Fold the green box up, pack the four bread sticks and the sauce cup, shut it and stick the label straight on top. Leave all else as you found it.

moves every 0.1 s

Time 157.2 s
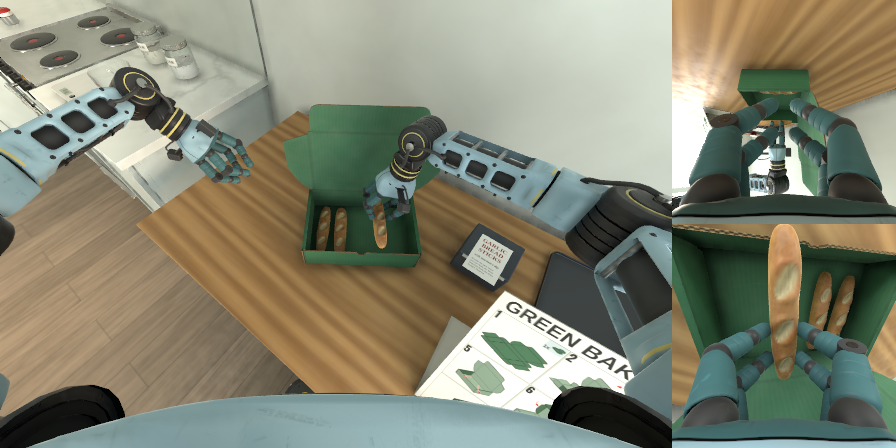C556 R527633350477597499403477499023t519480630i519519630m481518630r481481631e593571293 L448609358561579498504500600011t519514631i519486631m481486631r481513631e397558285 E500556

R472503515
R486502508
hold
hold
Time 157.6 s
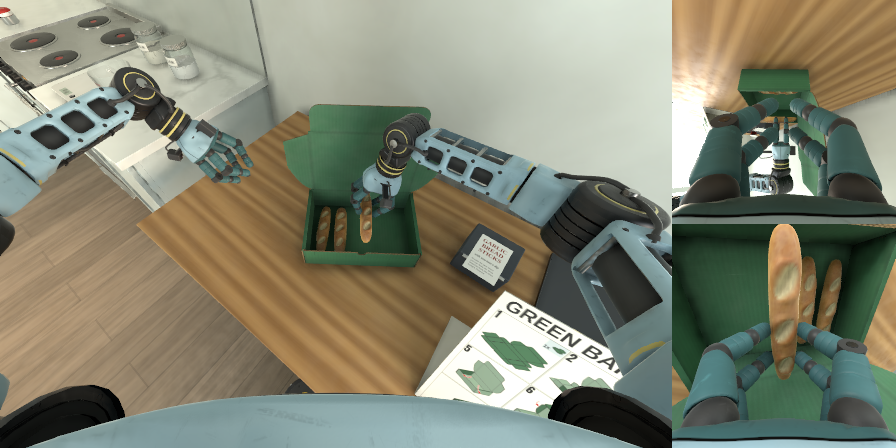C556 R522634353476597500403476504023t519480630i519519630m481518630r481481631e586572296 L448609358562579498504500600011t519514631i519486631m481486631r481513631e397558285 E500556

hold
R501499499501500500500
hold
hold
R499514500
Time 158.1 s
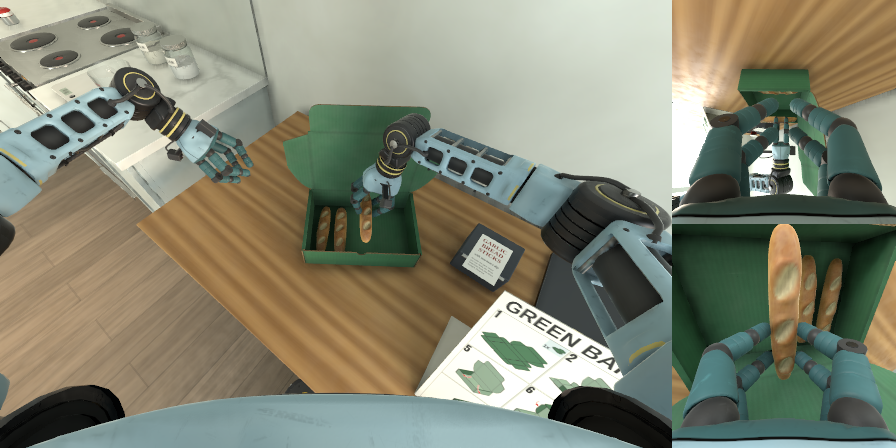C556 R522634353476597501403476504023t519480630i519519630m481518630r481481631e587572296 L448609358562579498504500600011t519514631i519486631m481486631r481513631e397558285 E500556

R496529502
R494545503
R492551503
R491546502
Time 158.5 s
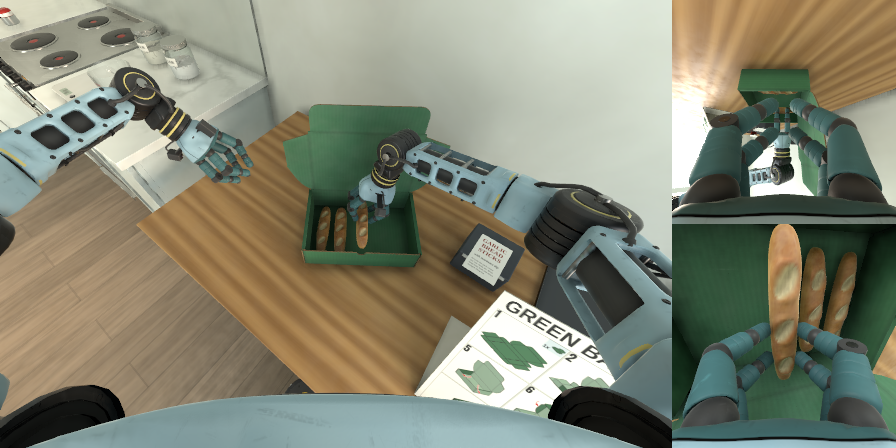C556 R520646354476597501403476504023t519480630i519519630m481518630r481481631e582576296 L448609358561579498504500600011t519514631i519486631m481486631r481513631e397558285 E500556

R490536501t500503499i500496499m500496499r500505498
R493523499t500501500i500499500m500499500r500502500
R496512499t500499500i500501500m500501500r500499500
Rt500496500i500503500m500503500r500497500
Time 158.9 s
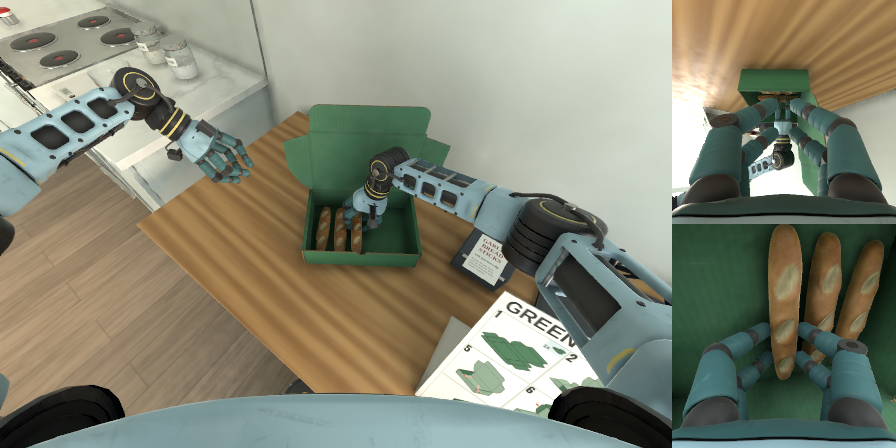C556 R517655355476597501403476504025t519479631i519520631m481519631r481481631e576580296 L448609358562579498504500600011t519514631i519486631m481486631r481513631e397558285 E500556

Rt500495500i500505500m500505500r500495500
Rt500495500i500506500m500507500r500493500
hold
hold
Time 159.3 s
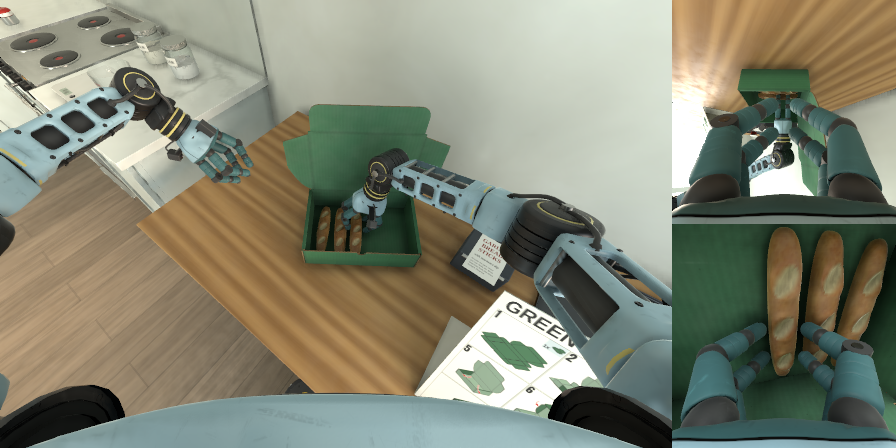C556 R517655355476597501403476504036t519474631i519526631m481525631r481475631e576580296 L448609358562579498504500600011t519514631i519486631m481486631r481513631e397558285 E500556

hold
hold
R501497499
R503489499
R506478498
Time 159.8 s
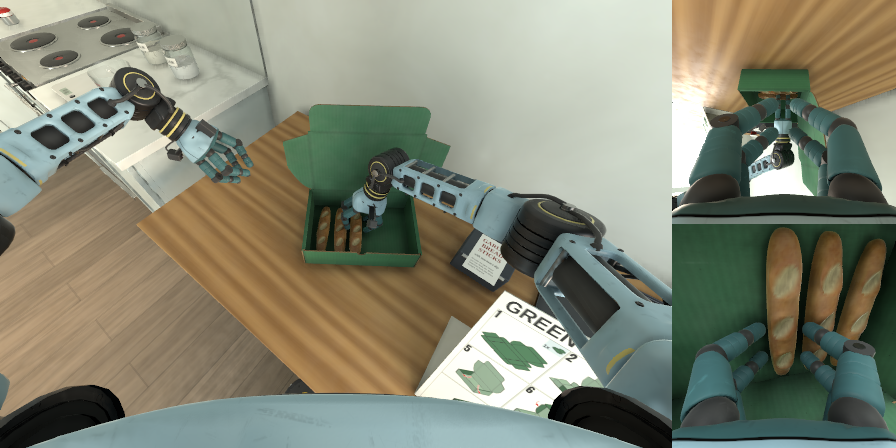C556 R517655355476597501403476504037t519473631i519527631m481527631r481473631e576580296 L448609358562579498504500600011t519514631i519486631m481486631r481513631e397558285 E500556

R510463498
R516451496t500497500i500502500m500502500r500497500
R529445490500497500500
R543447480500494499500r500498500
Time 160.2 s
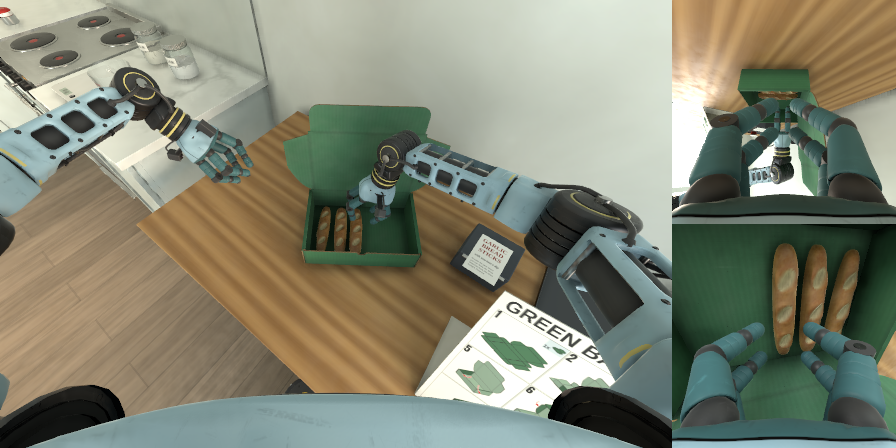C556 R522642354476597502403476503040t519472631i519528631m481528631r481471631e585575296 L448609358562579497504500600011t519514631i519486631m481486631r481513631e397558285 E500556

R558460469501490498500
R568473461501486497500e562481469
R573484456501484497500
R576489453500483496500
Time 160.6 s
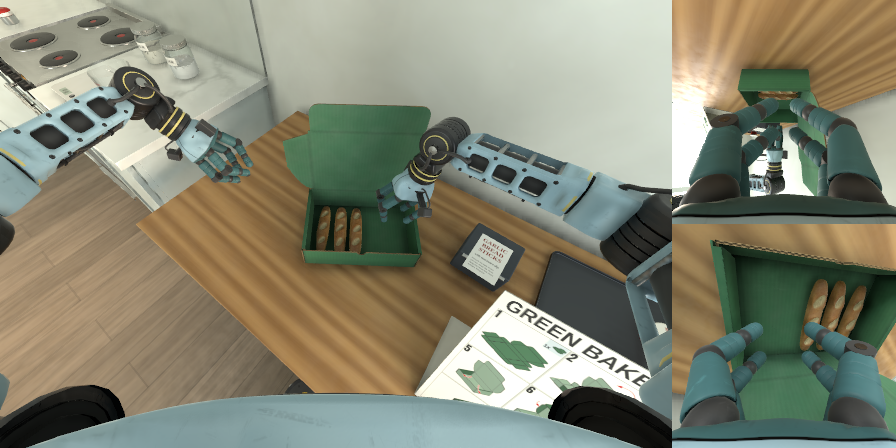C556 R541631344479598501403479491042t519471631i519529631m481529631r481471631e604568287 L448608358562579497504500600011t519514631i519486631m481486631r481513631e397558285 E500556

R576491453500483496500
R576492452501483495500
R576492452501483496500
R576493452501483496500
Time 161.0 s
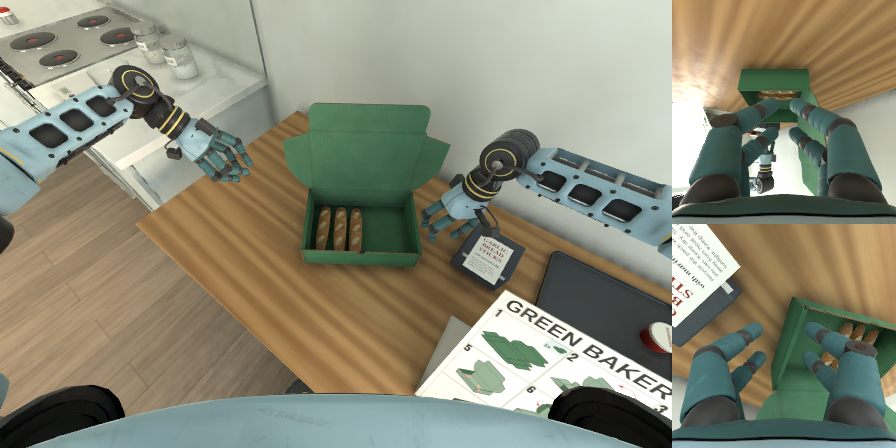C556 R564628330483598499405483473042t519471631i519529631m481529631r481471631e620562270 L448608358562579497504500600011t519514631i519486631m481486631r481513631e397558285 E500556

R575495450501483496500
R573497449501483495500
R571501446501483495500
R569504443500483495500
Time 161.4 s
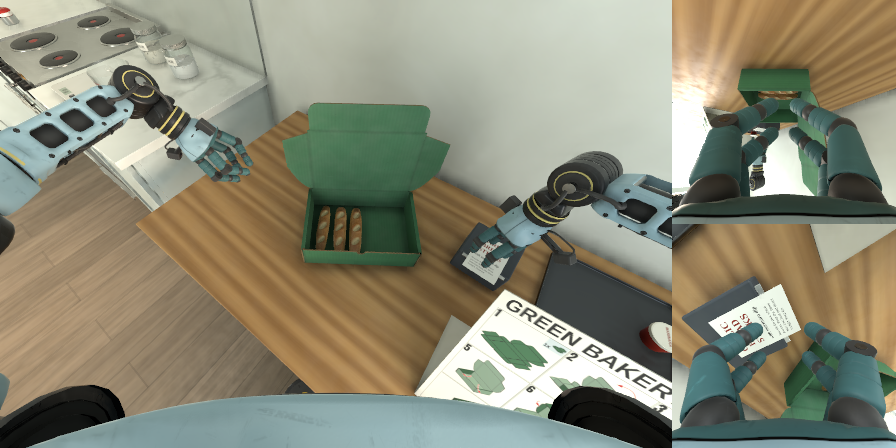C556 R587627315487599499411488456042t519471631i519529631m481529631r481471631e629555249 L448608359562579497504500600011t519514631i519486631m481486631r481513631e397558285 E500556

R567508440501483495500
R565510439501483495500
R564512438501483495500e494473442
R563512437501483496500e490474445
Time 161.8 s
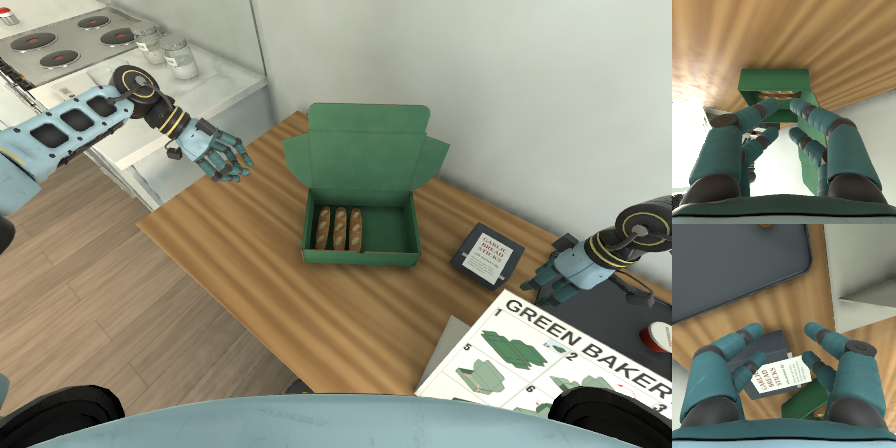C556 R609630297492600498420493440042t519471631i519529631m481529631r481471631e630545229 L448608359562579498504500600011t519514631i519486631m481486631r481513631e397558286 E500556

R563513437501484496500e487477450
R562512438501484496500e485477455
R559512440501484495500e485482464
R555511445501485495500e486485470
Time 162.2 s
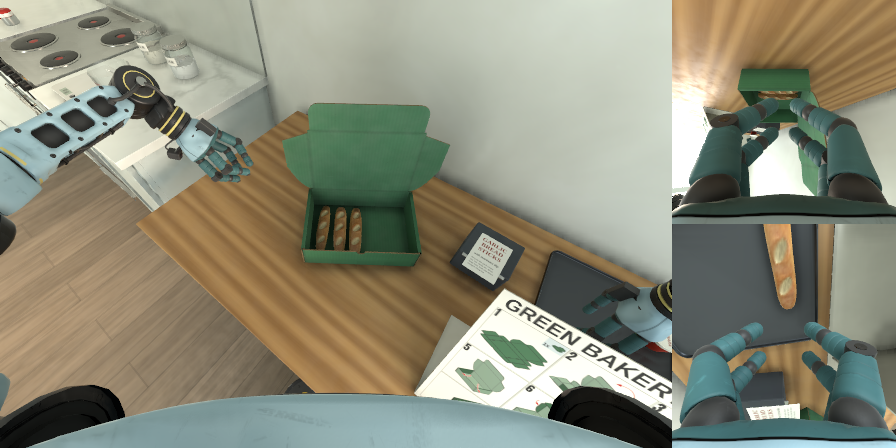C556 R628634278496600499432497427042t519471631i519529631m481529631r481471631e625538214 L448608359561579498504500600011t519514631i519486631m481486631r481513631e397558286 E500556

R546509453501487496500
R537507462501490497500
R524504475
hold
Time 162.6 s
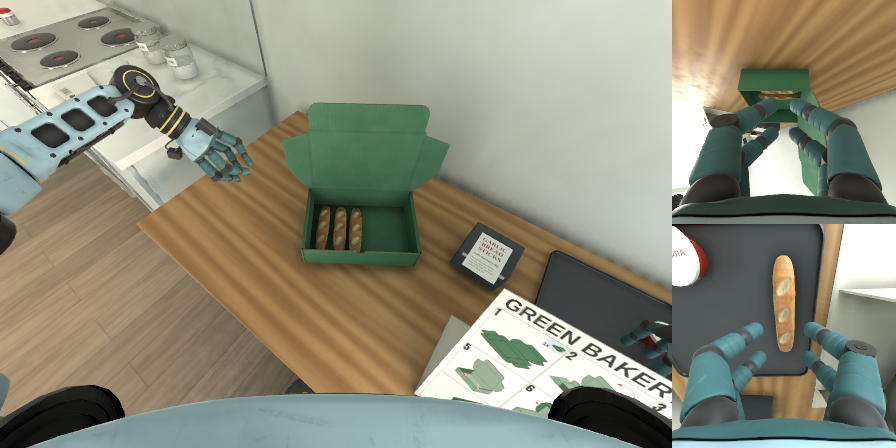C556 R641637265499600500441500419042t519471631i519529631m481529631r481471631e622535208 L448608359561579498504500600011t519514631i519486631m481486631r481513631e397558286 E500556

hold
hold
hold
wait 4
R498499500
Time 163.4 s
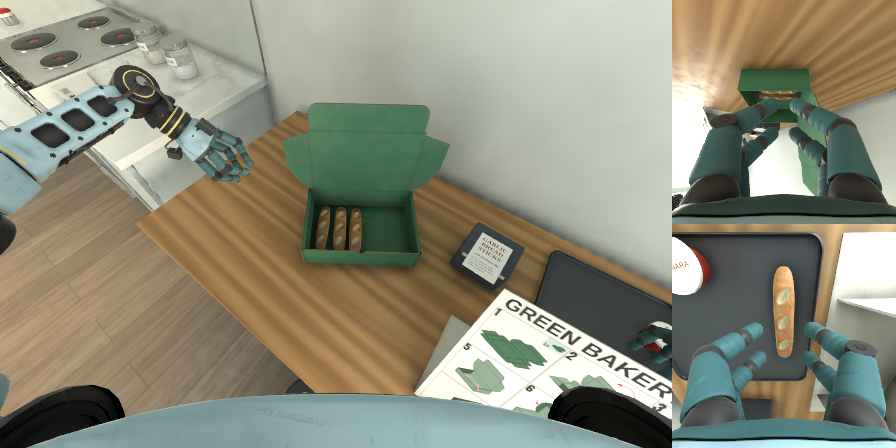C556 R643637264500600500442500419042t519471631i519529631m481529631r481471631e622535207 L448608359561579498504500600011t519514631i519486631m481486631r481513631e397558286 E500556

hold
hold
hold
hold
R499512498
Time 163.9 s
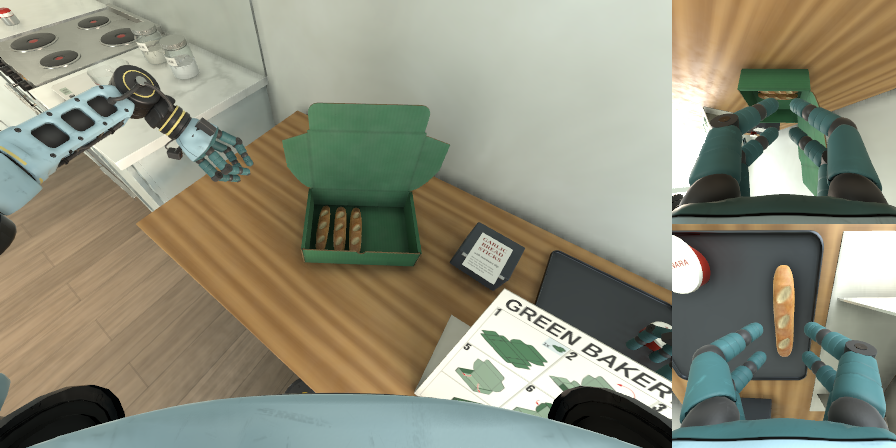C556 R642637264500600500442500419042t519471631i519529631m481529631r481471631e622535207 L448608359561579498504500600011t519514631i519486631m481486631r481513631e397558286 E500556

R499524498500499499500
R499537499
R499542499
R499540499
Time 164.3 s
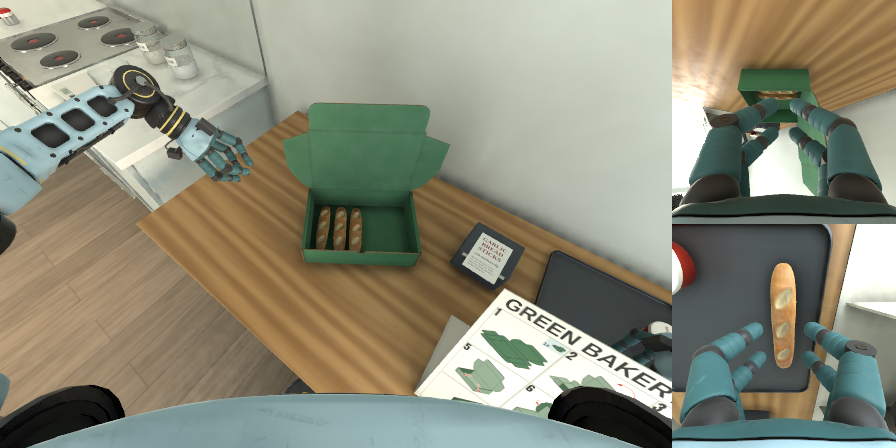C556 R642647264500600500442500418042t519471631i519529631m481529631r481471631e625538212 L448608359561579498504500600011t519514631i519486631m481486631r481513631e397558286 E500556

R499534498e509516519
R499523498e506513513
R499514498t500504500i500496500m500496500r500505500
hold
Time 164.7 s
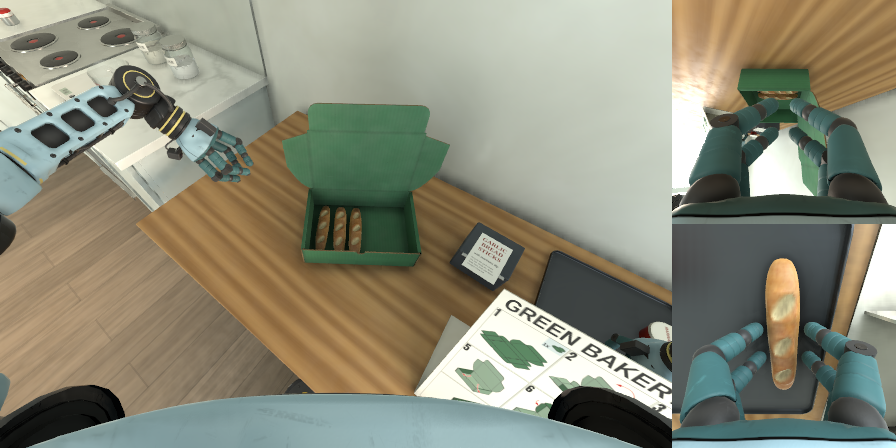C556 R642656264500600500442500418041t519471631i519528631m481528631r481471631e627542217 L448608359561579498504500600011t519514631i519486631m481486631r481513631e397558286 E500556

Rt500504500i500496500m500496500r500505500
Rt500504500i500496500m500496500r500505500
Rt500504500i500496500m500496500r500505500
Rt500504500i500496500m500496500r500505500
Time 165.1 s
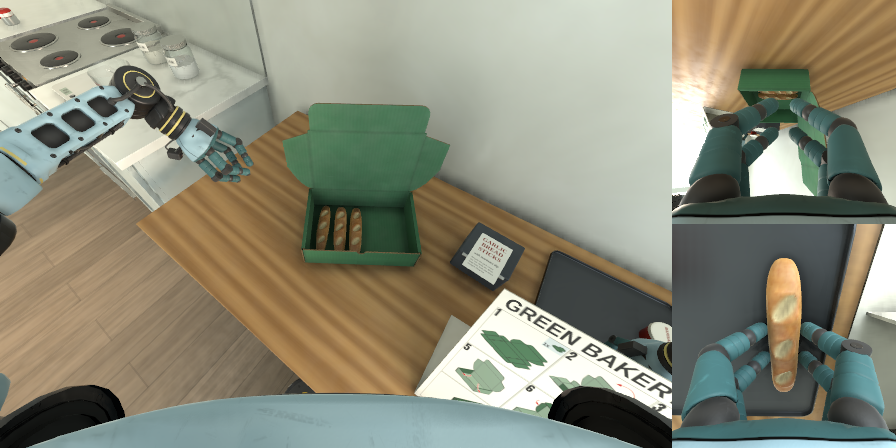C556 R642656264500600500442500418031t519476631i519524631m481524631r481477631e627542217 L448608359561579498504500600011t519514631i519486631m481486631r481513631e397558286 E500556

Rt500499500i500501500m500496500r500505500
Rt500500501i500499500m500499500r500501500
Rt500503499i500493498m500495498r500506498
Rt500506499i500491498m500492498r500508498
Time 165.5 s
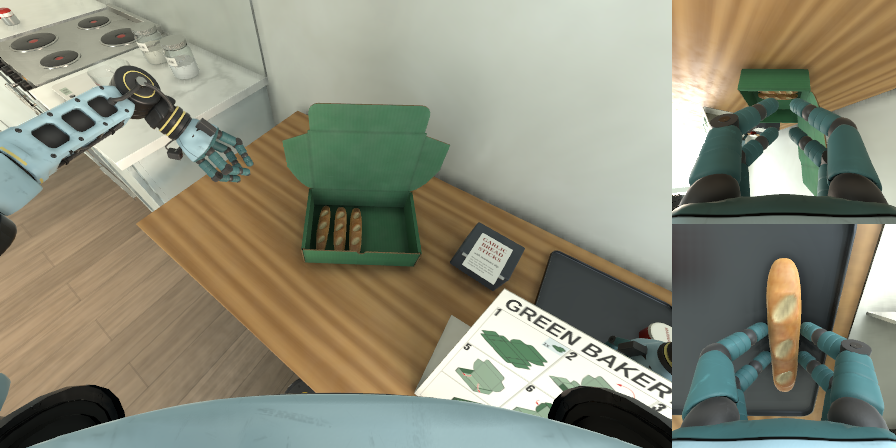C556 R642656264500600500442500418030t519477631i519524631m481522631r481478631e627542217 L448608359561579498504500600011t519514631i519486631m481486631r481513631e397558286 E500556

R500500499i500491498m500492498r500509497
R500496499
R500491499
R499481499i500494499r500508498
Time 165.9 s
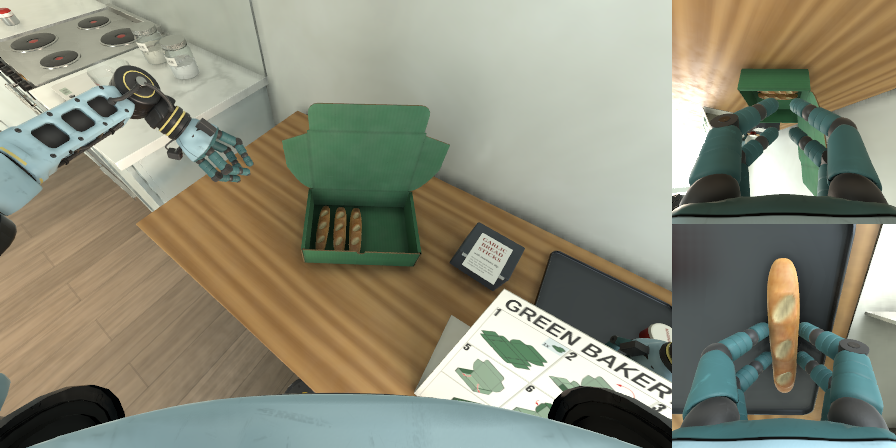C556 R642655264500600500442500418026t519479631i519521630m481520630r481480630e627542217 L448608359561579498504500600011t519514631i519486631m481486631r481513631e397558286 E500556

R498470500
R496455502
R492445506500501500500e487483476
R480443518499505501500e490488482
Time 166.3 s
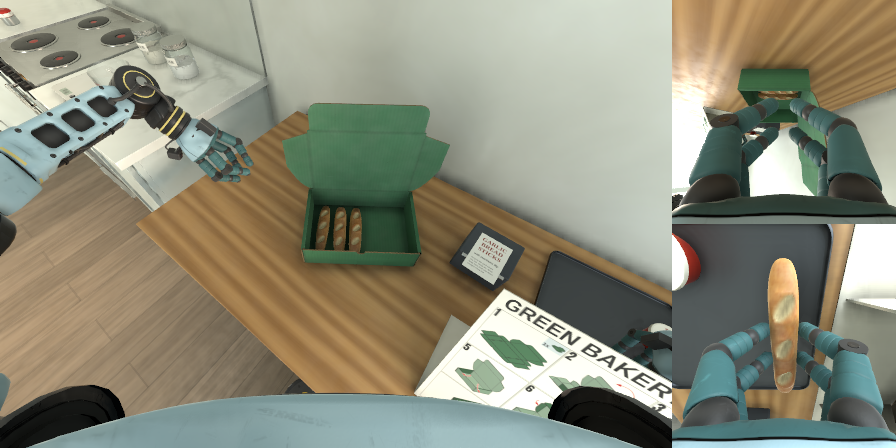C556 R641642265501600500442500419026t519479631i519521631m481520630r481480630e624537211 L448608359561579498504500600011t519514631i519486631m481486631r481513631e397558286 E500556

R465449531499510503500
R452463544498514504500
R445476552498516504500i500494498r500506499
R440486557498517505500
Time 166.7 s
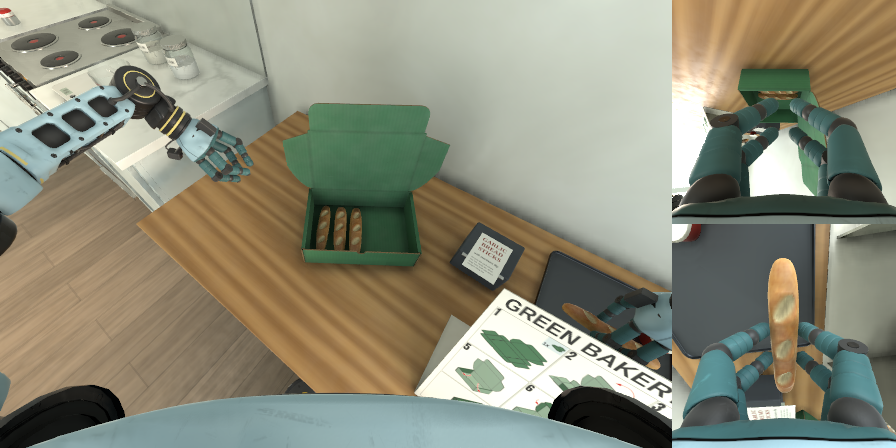C556 R627630279497600498431497428025t519479631i519521630m481520630r481480631e624537212 L448608359561579498504500600011t519514631i519486631m481486631r481513631e397558286 E500556

R438491558499518505500
R437492558499518505500
R437492558499518504500
R437493557499517504500
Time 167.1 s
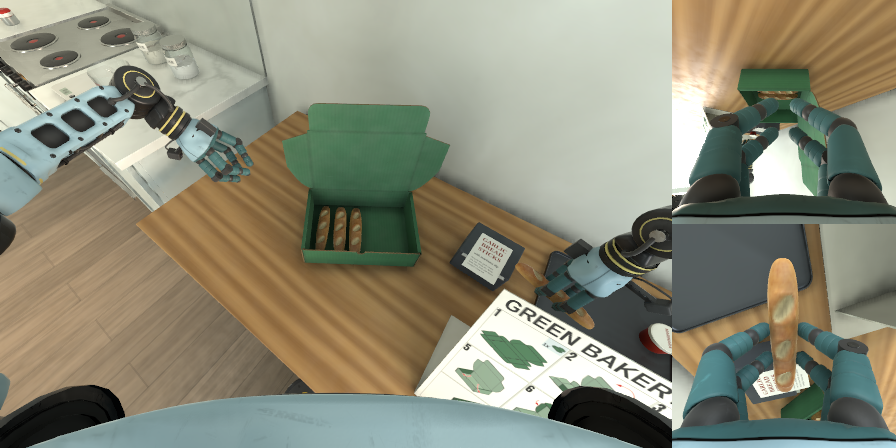C556 R607628297492600497418492443025t519479631i519520630m481520630r481480631e629544227 L448608359561579498504500600011t519514631i519486631m481486631r481513631e397558286 E500556

R436494557499517505500r500507498
R435496555499518505500
R433498552498518505500
R430501549498518505500e484528566
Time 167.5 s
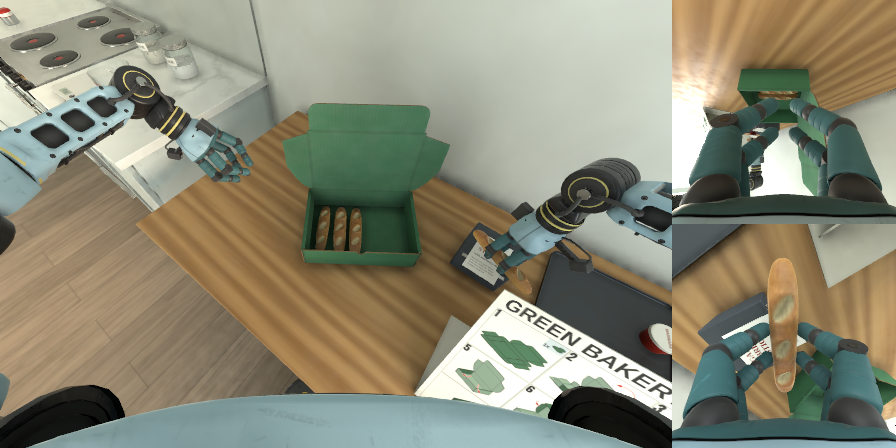C556 R587627315487599497410487459025t519479631i519520630m481520630r481480631e629554247 L448608359561579498504500600011t519514631i519486631m481486631r481513631e397558285 E500556

R428504546499518504500
R426507544499518504500
R426508542499517504500
R426509541499517504500
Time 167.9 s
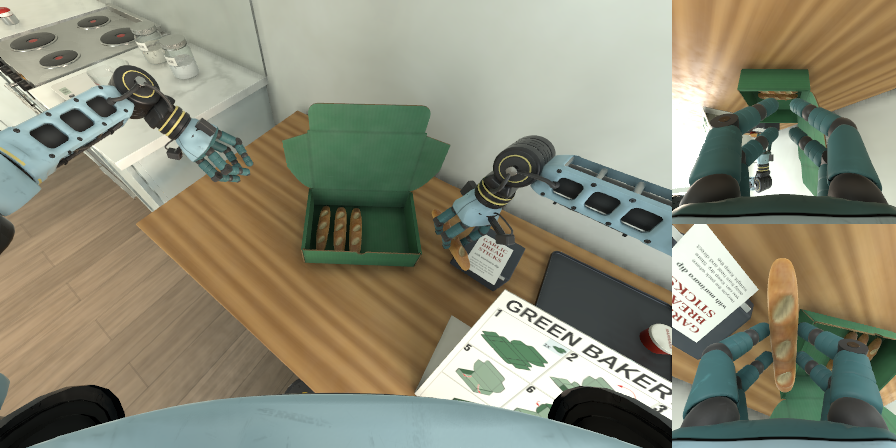C556 R564629329482598497404482478025t519479631i519520630m481520630r481480631e621563268 L448608358561579498504500600011t519514631i519486631m481486631r481513631e397558285 E500556

R426510540499517504500
R429510538499517504500
R434509535500516504500
R443508530500514504500
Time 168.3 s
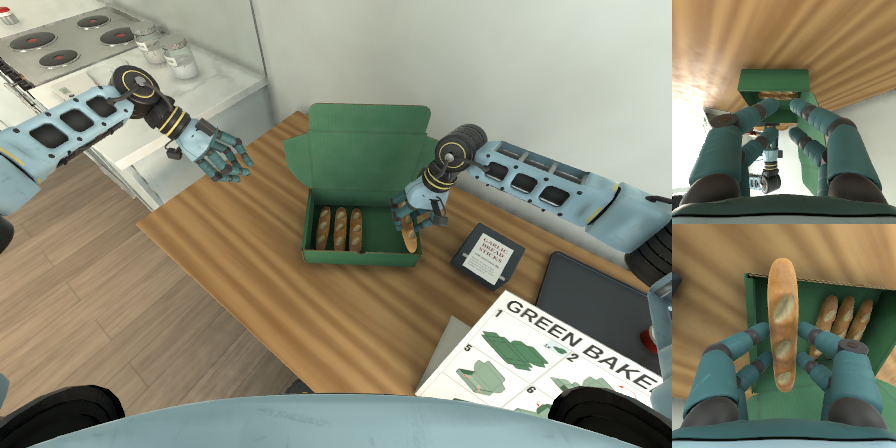C556 R542632341479598499402478495025t519479631i519520630m481520630r481480631e607569284 L448608358561579498504500600011t519514631i519486631m481486631r481513631e397558285 E500556

R454506524500511503500
R471504515
R485502508501504501500
hold
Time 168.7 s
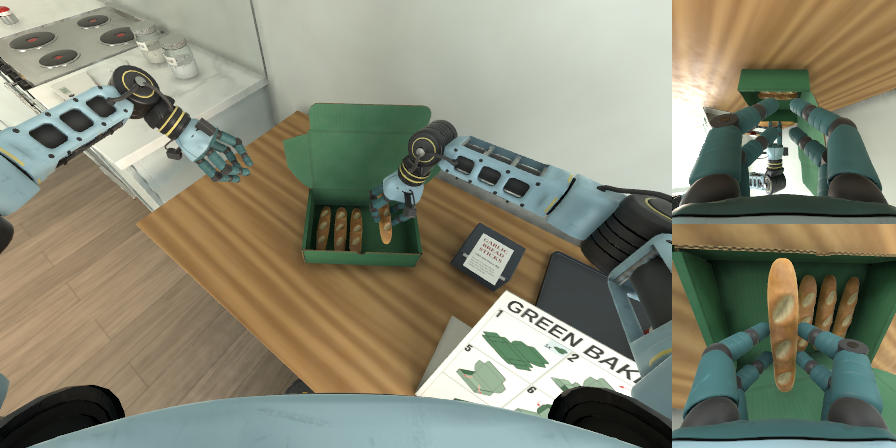C556 R532633346477597500403477503025t519479631i519520630m481520630r481480631e598571290 L448608358562579498504500600011t519514631i519486631m481486631r481513631e397558285 E500556

hold
R501500499
hold
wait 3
R502500498
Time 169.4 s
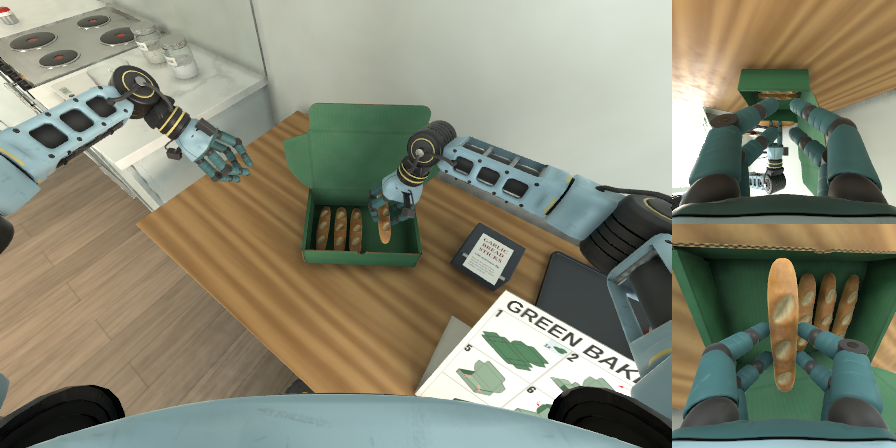C556 R532634347476597501403476503025t519479631i519520630m481520630r481480631e597572290 L448608358562579498504500600011t519514631i519486631m481486631r481513631e397558285 E500556

hold
hold
hold
hold
R498514501
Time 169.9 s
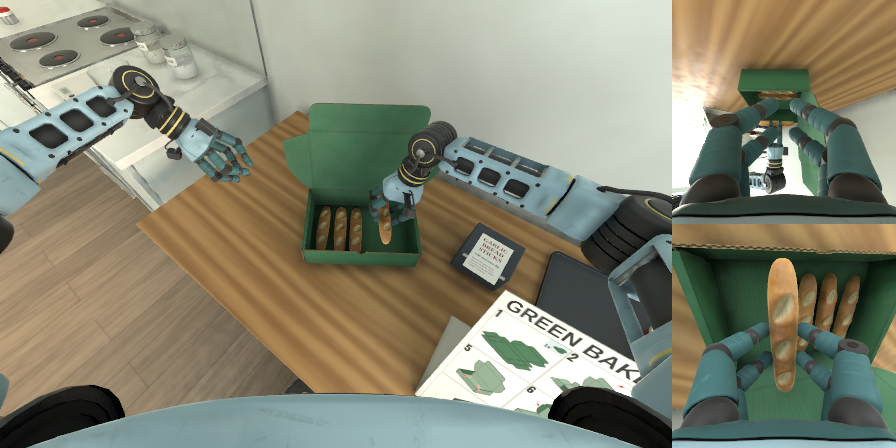C556 R532634346476597501403476503025t519479631i519520630m481520630r481480631e598572290 L448608358562579498504500600011t519514631i519486631m481486631r481513631e397558285 E500556

R495529503
R492544504500500501500
R491550505
R490545504
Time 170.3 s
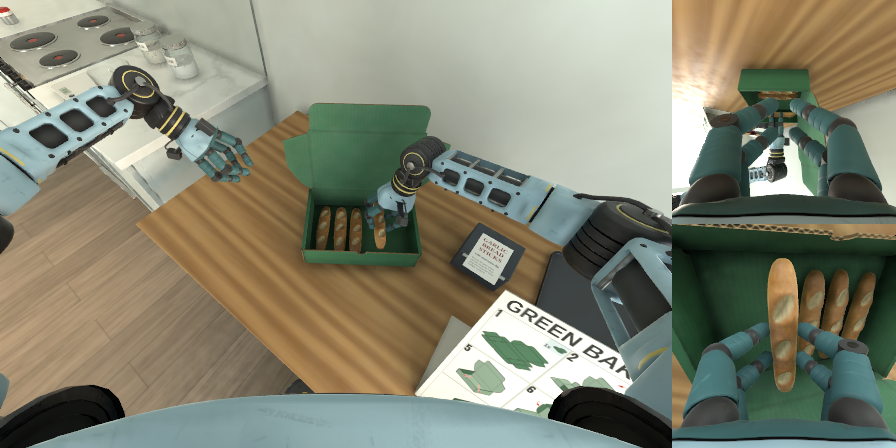C556 R530645348476597500403476503025t519479631i519520630m481520630r481480631e593576291 L448608358561579498504500600011t519514631i519486631m481486631r481513631e397558285 E500556

R490536502i500497499m500496499r500505498
R492522500t500501500i500499500m500499500r500502500
R495512499t500499500i500501500m500501500r500499500
Rt500496500i500503500m500503500r500497500
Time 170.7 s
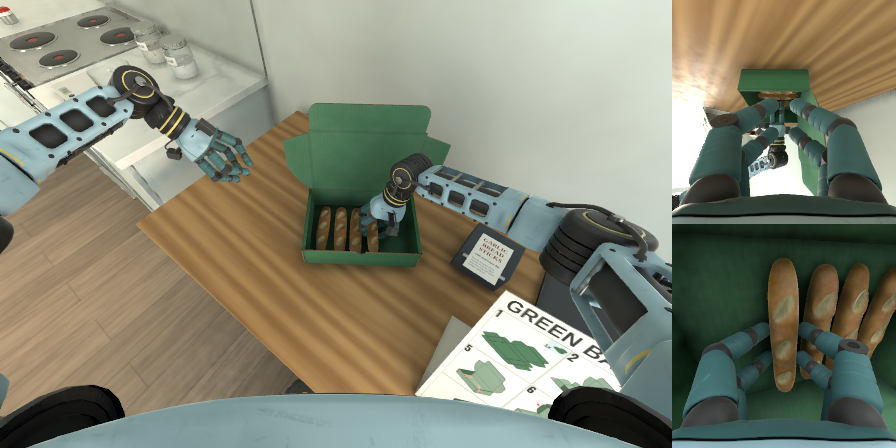C556 R527654349476597500403476503026t519479631i519521631m481521630r481480631e589580291 L448608358562579498504500600011t519514631i519486631m481486631r481513631e397558285 E500556

R500501499t500495500i500504500m500505500r500495500
Rm500504500
Rr500496500
Rt500499500i500502500m500502500r500497500
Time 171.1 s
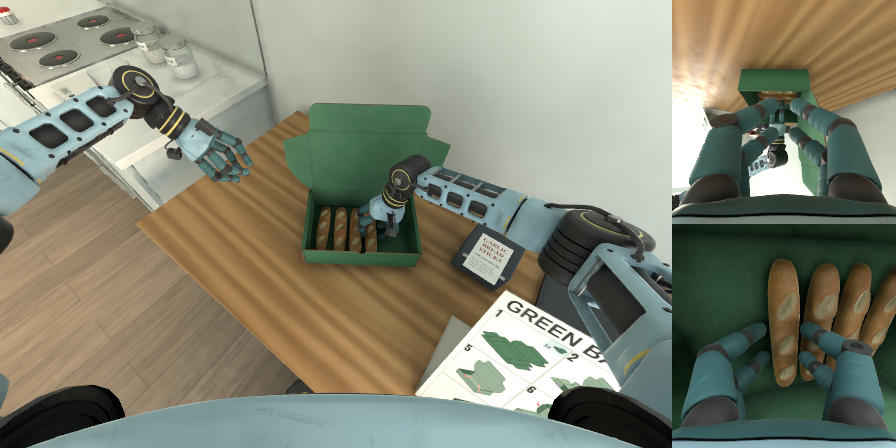C556 R527655349476597501403476503035t519474631i519525631m481525631r481475631e588580291 L448608358562579498504500600011t519514631i519486631m481486631r481513631e397558285 E500556

Rt500499500
Ri500502500
R501497499
R503490499e503493502
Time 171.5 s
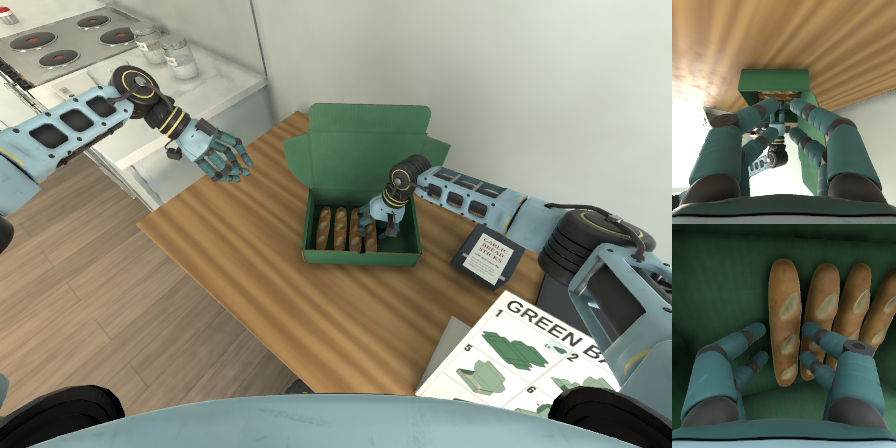C556 R527655349476597501403476503037t519473631i519527631m481526631r481473631e588580291 L448608358562579498504500600011t519514631i519486631m481486631r481513631e397558285 E500556

R506479499m500501500
R509465498
R515453497t500494500i500506500m500507500r500494500
R526447490500498500500t500487500i500513500m500513500r500487500
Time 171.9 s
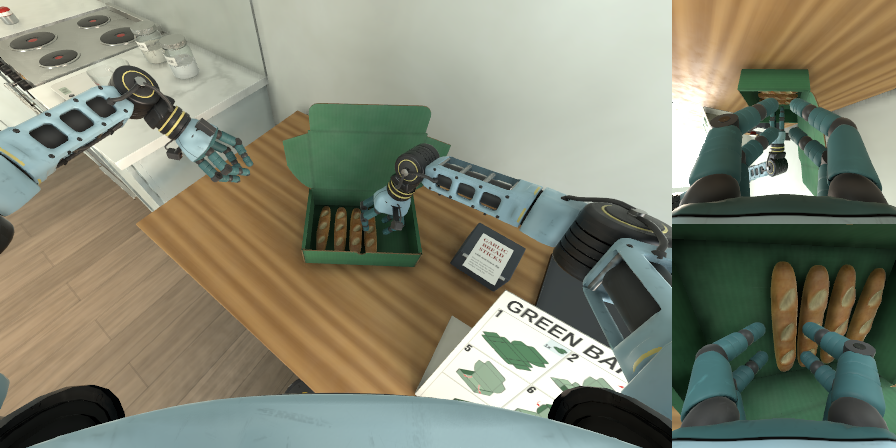C556 R530646348476597501403476504039t519472631i519528631m481528631r481472631e593576291 L448608358562579497504500600011t519514631i519486631m481486631r481513631e397558285 E500556

R539446483500495499500
R553458472501490498500
R564471463501487497500
R570482458501485496500
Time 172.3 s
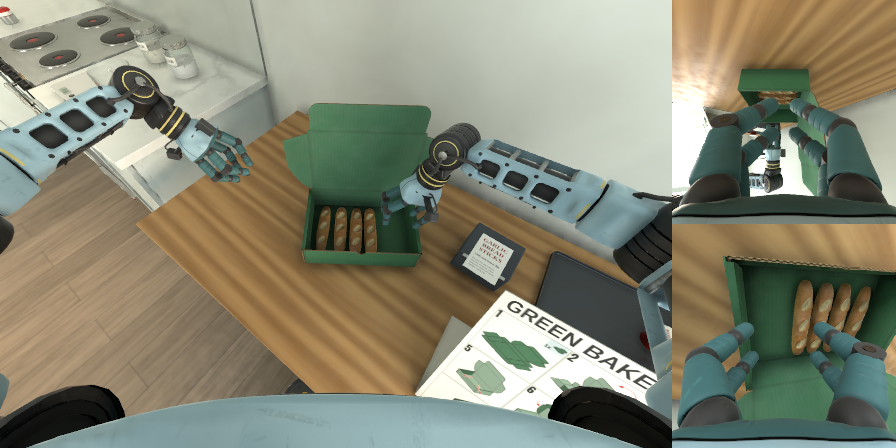C556 R544632342477597501403477496062t519461631i519539631m481539631r481461631e607569284 L448608358562579497504500600011t519514631i519486631m481486631r481513631e397558285 E500556

R573488455501484496500
R574490454501484496500
R574491454501483496500
R574492454501483496500
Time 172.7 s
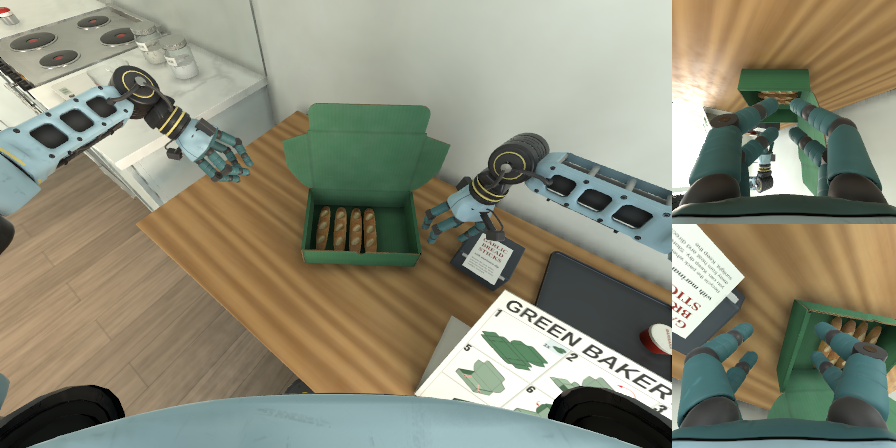C556 R567628329481598500404481479063t519460631i519540631m481539631r481461631e621563267 L448608358562579497504500600011t519514631i519486631m481486631r481513631e397558285 E500556

R575494455501483496500
R576496456501484496500
R577498459501484496500
R578501461501484496500
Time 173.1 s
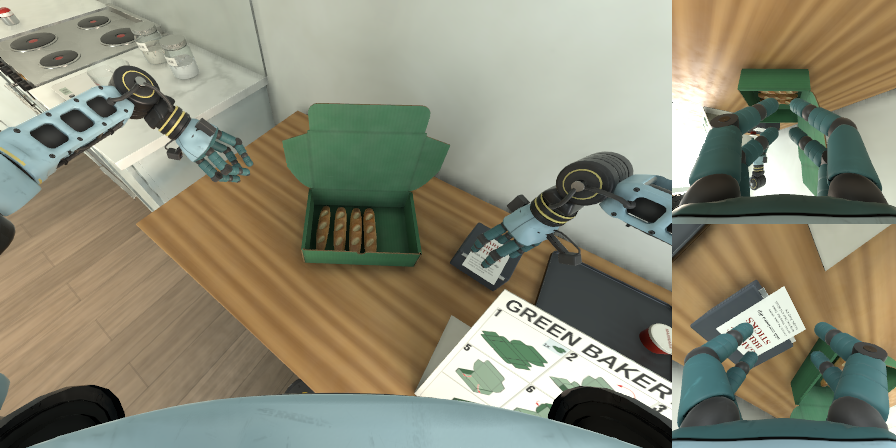C556 R590627316485599498409485462063t519460631i519540631m481539631r481461631e629555248 L448608359562579498504500600011t519514631i519486631m481486631r481513631e397558285 E500556

R578504463501483496500
R579505464501483495500
R579506465501484495500
R579507465501484495500e499489470
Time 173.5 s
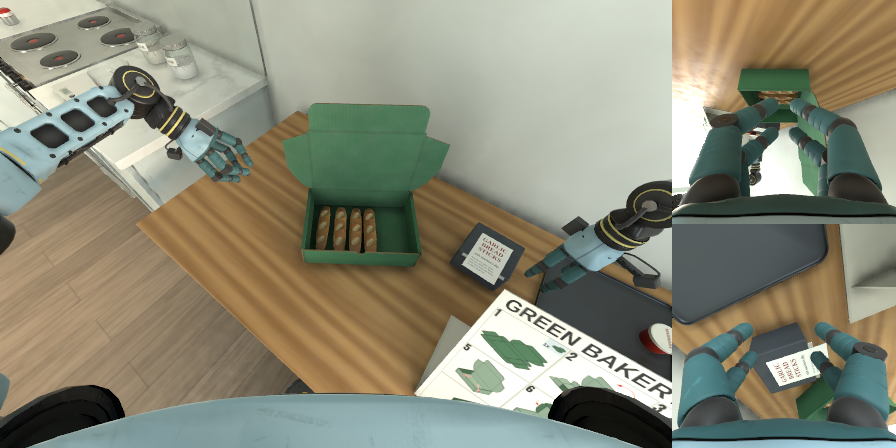C556 R615628305489599498417489446063t519460631i519540631m481539631r481461631e630548234 L448608359562579498504500600011t519514631i519486631m481486631r481513631e397558285 E500556

R579507466501484496500e498492476
R579507466502484496500
R579507465502484496500
R579507465502484495500
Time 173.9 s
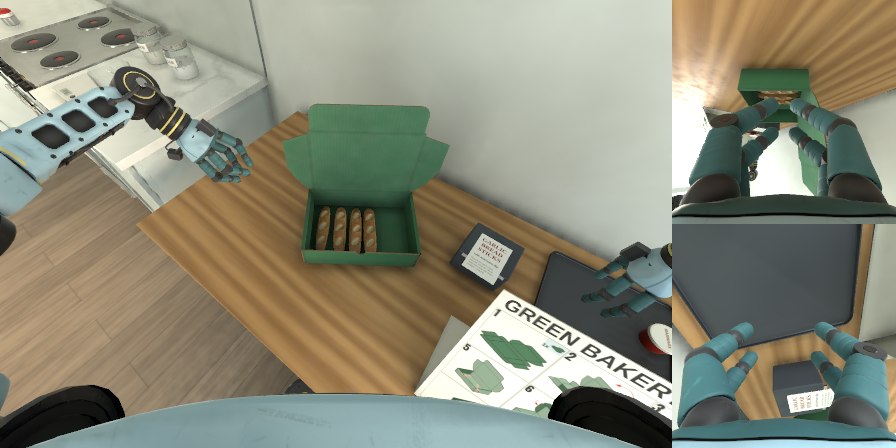C556 R640631295492600498427493432063t519460631i519540631m481539631r481461631e629545227 L448609359561579498504500600011t519514631i519486631m481486631r481513631e397558286 E500556

R578506466502484495500
R574506468502485495500
R569506470501486495500
R558505474501488496500
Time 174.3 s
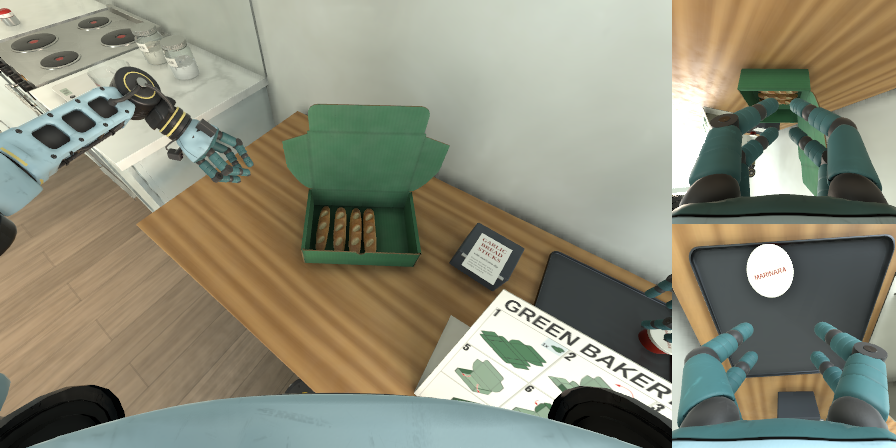C556 R664634285497600499439497421063t519460631i519540631m481539631r481461631e629545227 L448609359561579498504500600011t519514631i519486631m481486631r481513631e397558286 E500556

R546503479501490496500
R529501487
R515500493
hold
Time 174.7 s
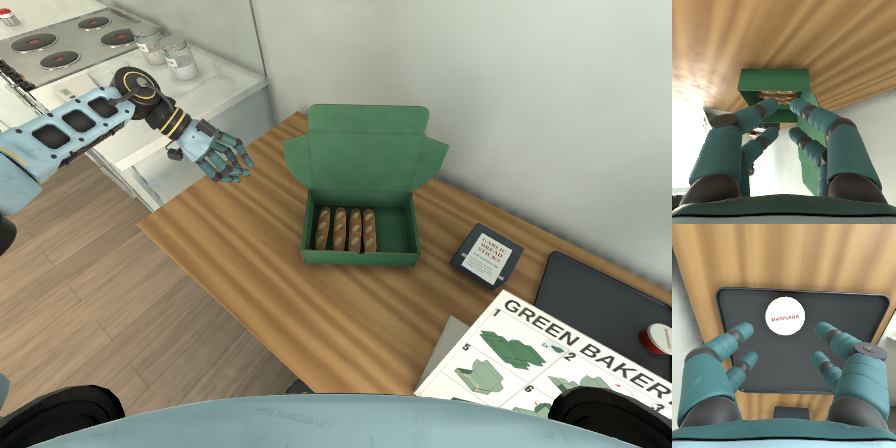C556 R676635280499600500446500416063t519460631i519540631m481539631r481461631e629546229 L448609359561579498504500600011t519514631i519486631m481486631r481513631e396558286 E500556

hold
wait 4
R498499499
hold
R498499499
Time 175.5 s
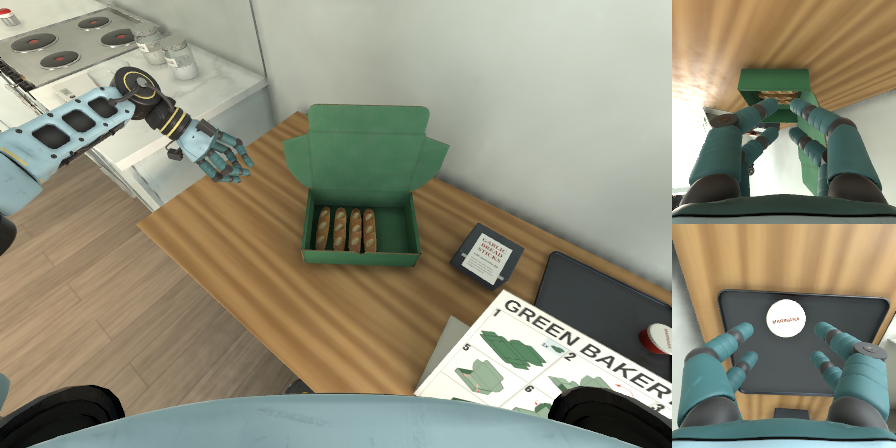C556 R676635280500600500446500416063t519460631i519540631m481539631r481461631e630546229 L448609359561579498504500600011t519514631i519486631m481486631r481513631e397558286 E500556

hold
hold
R499511498
R500523496500499500500
R500536495
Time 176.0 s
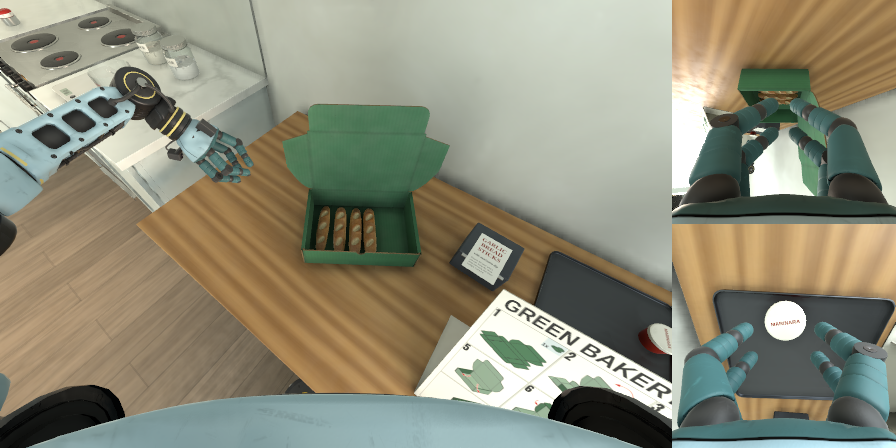C556 R676639280500600500447500415063t519460631i519540631m481539631r481461631e630547230 L448609359561579498504500600011t519514631i519486631m481486631r481513631e397558286 E500556

R501542494
R500540496
R500533497
R499522498
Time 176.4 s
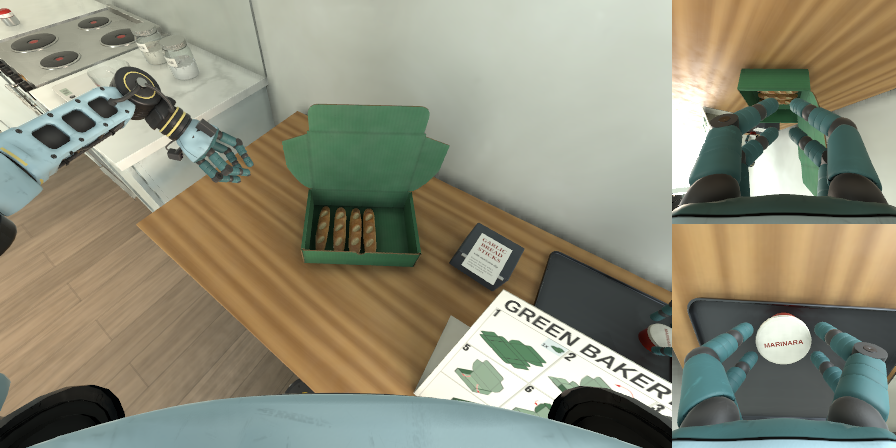C556 R676651279499600500447499415063t519460631i519540631m481539631r481461631e630552236 L448609359561579498504500600011t519514631i519486631m481486631r481513631e396558285 E500556

R499513498t500505500i500494500m500494500r500505500
hold
Rt500505500r500505500
Rt500505500i500495500m500495500r500505500
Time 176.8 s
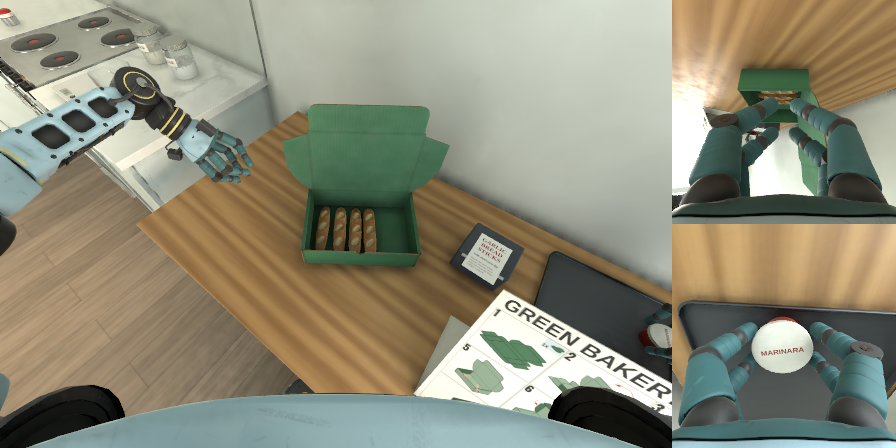C556 R677654278500600500447500415053t519465631i519534631m481534631r481465631e630553238 L448609359561579498504500600011t519514631i519486631m481486631r481513631e397558286 E500556

Rt500505500i500495500m500495500r500505500
Rt500505500i500495500r500505500
Rt500505500i500495500m500495500r500505500
Rt500502500i500496500r500505500
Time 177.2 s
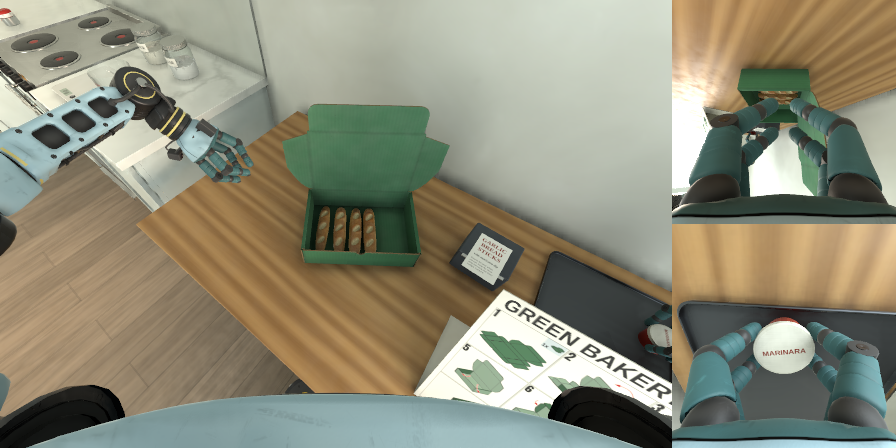C556 R677654278500600500447500415044t519470631i519530631m481530631r481470631e630553238 L448609359561579498504500600011t519514631i519486631m481486631r481513631e397558286 E500556

Rt500499500i500501500m500501500r500505500
Rt500502500i500497500m500497500r500503500
Rt500506499i500492499m500492499r500508498
Ri500491499m500491499r500508498
Rr500509498
R499495499t500505499r500508498
